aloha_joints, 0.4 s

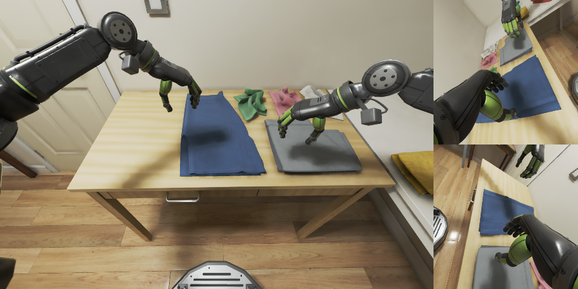R joints 108 65 -108 105 117 -55 -34, 458 -230 970, 0 0 -100, 41 91 0, 55, tips 15 12 124, 21 82 125, 4 82 125, -12 82 122, -27 83 109. L joints 92 38 -78 83 107 -71 -28, 534 103 1022, -1 1 -100, -29 96 1, 56, tips 15 -11 124, 21 -82 125, 4 -82 125, -12 -82 122, -27 -85 109. Torso joints 379. Base. Head 0 49. Camera 101 -1 1345, 66 0 -75, 0 -100 0
[1.612, 0.656, -1.365, 1.449, 1.872, -1.234, -0.493, 0.58, 0.015, -0.011, 0.124, 0.021, -0.082, 0.125, 0.004, -0.082, 0.125, -0.012, -0.082, 0.122, -0.027, -0.085, 0.109, 1.889, 1.135, -1.877, 1.835, 2.037, -0.955, -0.586, 0.57, 0.015, 0.012, 0.124, 0.021, 0.082, 0.125, 0.004, 0.082, 0.125, -0.012, 0.082, 0.122, -0.027, 0.083, 0.109, 0.379, 0.000, 0.000, 0.000, 0.001, 0.852]

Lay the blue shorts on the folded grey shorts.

[1.604, 0.654, -1.421, 1.461, 1.716, -1.114, -0.233, 0.58, 0.015, -0.011, 0.124, 0.021, -0.083, 0.125, 0.004, -0.082, 0.125, -0.012, -0.083, 0.122, -0.027, -0.085, 0.109, 1.901, 0.952, -1.955, 1.752, 1.890, -0.793, -0.245, 0.58, 0.015, 0.011, 0.124, 0.021, 0.083, 0.125, 0.004, 0.083, 0.125, -0.012, 0.083, 0.122, -0.028, 0.085, 0.109, 0.379, 0.000, 0.000, 0.000, 0.000, 0.852]
